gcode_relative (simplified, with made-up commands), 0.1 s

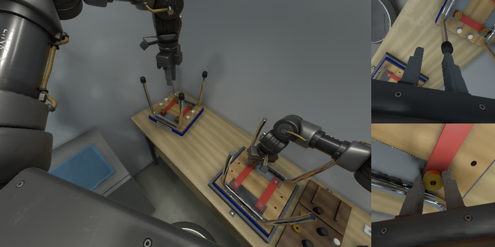R 539 -186 77, 8 2 -100, -17 99 0, 27. L 601 250 410, 0 -1 -100, 100 -2 0, 29. Base. Camera 123 26 753, 61 21 -76, 32 -95 0

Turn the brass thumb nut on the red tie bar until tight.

T1 G91 G1 X0.0 Y0.0 Z0.0 A0.0 B0.0 C0.0 S42.3
